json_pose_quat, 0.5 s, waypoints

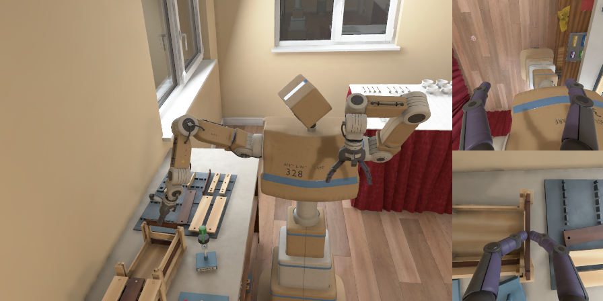R 236 -643 164, -12 -41 -90, -99 13 7, 0, tips 0 -8 145, 0 9 146. L 251 132 439, 0 0 -100, 0 -100 0, 126, tips 0 75 146, 0 -74 147. Base. Camera 1462 -80 1271, -85 -17 -50, -16 98 -6
{"right": {"position": [0.236, -0.643, 0.164], "rotation": [0.186, 0.647, -0.730, 0.119], "gripper": 0.000, "thumb": [0.000, -0.008, 0.145], "index": [0.000, 0.009, 0.146]}, "left": {"position": [0.251, 0.132, 0.439], "rotation": [0.000, -1.000, 0.000, 0.001], "gripper": 0.126, "thumb": [0.000, 0.075, 0.146], "index": [0.000, -0.074, 0.147]}, "base": [0.000, 0.000, 0.000]}

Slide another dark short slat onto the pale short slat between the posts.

{"right": {"position": [0.236, -0.643, 0.160], "thumb": [0.000, 0.019, 0.128], "index": [0.000, -0.031, 0.117]}, "left": {"rotation": [0.000, -1.000, 0.000, 0.000]}}
